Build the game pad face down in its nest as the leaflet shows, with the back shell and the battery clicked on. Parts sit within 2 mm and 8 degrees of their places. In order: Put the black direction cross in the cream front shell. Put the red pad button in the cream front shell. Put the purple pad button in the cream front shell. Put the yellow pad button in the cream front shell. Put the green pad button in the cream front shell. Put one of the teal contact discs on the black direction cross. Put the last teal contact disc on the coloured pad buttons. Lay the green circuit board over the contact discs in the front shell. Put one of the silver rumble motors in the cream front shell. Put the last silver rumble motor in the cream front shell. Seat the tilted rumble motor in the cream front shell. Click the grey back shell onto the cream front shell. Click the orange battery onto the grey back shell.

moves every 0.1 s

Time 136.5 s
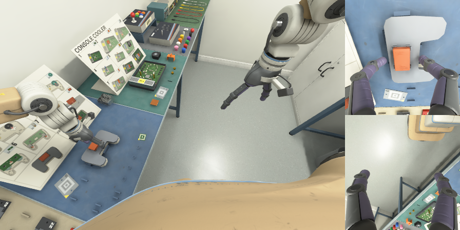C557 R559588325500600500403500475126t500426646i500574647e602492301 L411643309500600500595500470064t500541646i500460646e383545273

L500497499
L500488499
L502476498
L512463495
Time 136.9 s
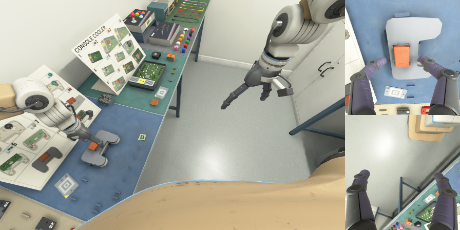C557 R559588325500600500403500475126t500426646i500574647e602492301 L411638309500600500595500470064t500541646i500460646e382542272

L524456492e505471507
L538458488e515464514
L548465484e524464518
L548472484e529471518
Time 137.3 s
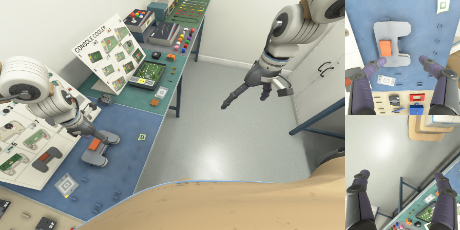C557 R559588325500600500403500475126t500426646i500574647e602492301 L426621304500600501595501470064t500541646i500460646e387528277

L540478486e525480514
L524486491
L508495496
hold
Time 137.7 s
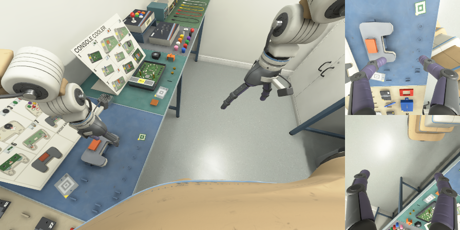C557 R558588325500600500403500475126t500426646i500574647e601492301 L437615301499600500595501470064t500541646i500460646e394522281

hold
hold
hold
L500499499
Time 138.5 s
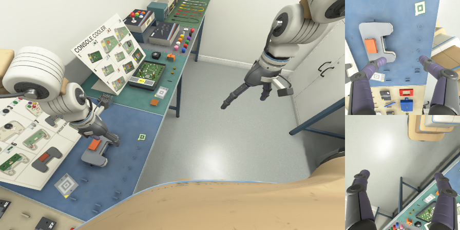C557 R559588325500600500403500475126t500426646i500574647e602492301 L438616301500600500595500470064t500541646i500460646e394523281

hold
hold
hold
hold
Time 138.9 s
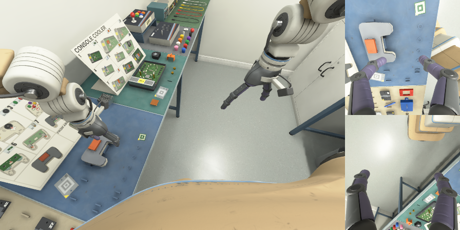C557 R559588325500600500403500475126t500426646i500574647e602492301 L438616301500600500595500470064t500541646i500460646e394523281

done
